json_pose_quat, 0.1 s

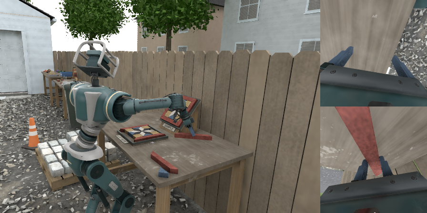R 553 -400 94, 26 -39 -88, 82 57 -1, 34. L 377 323 102, 0 -1 -100, -95 30 0, 110. Base. Camera -683 -1189 623, 72 65 -23, 68 -74 3
{"right": {"position": [0.553, -0.400, 0.094], "rotation": [0.213, 0.446, 0.862, -0.115], "gripper": 0.034}, "left": {"position": [0.377, 0.323, 0.102], "rotation": [0.003, 0.590, -0.808, 0.002], "gripper": 0.110}, "base": [0.000, 0.000, 0.000]}

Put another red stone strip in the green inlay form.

{"right": {"position": [0.518, -0.340, 0.096], "rotation": [0.204, 0.499, 0.833, -0.126], "gripper": 0.000}}
